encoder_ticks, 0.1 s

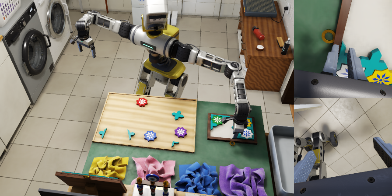R joints 126 94 -101 127 -76 111 -144, 280 -380 194, 0 0 -100, 0 -100 0, 110. L joints 113 104 -113 72 85 -88 -93, 244 677 50, 0 0 -100, -89 -46 0, 18. Torso joints 365. Base. Camera 1325 901 1413, -55 -42 -72, -58 81 -3
3479,3117,898,3492,1178,3310,408,110,3336,3227,760,2871,3017,1050,989,18,365,0,0,2048

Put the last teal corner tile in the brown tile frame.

3479,3117,898,3492,1178,3310,407,110,3335,3221,789,2913,3011,1018,1029,28,365,0,0,2048
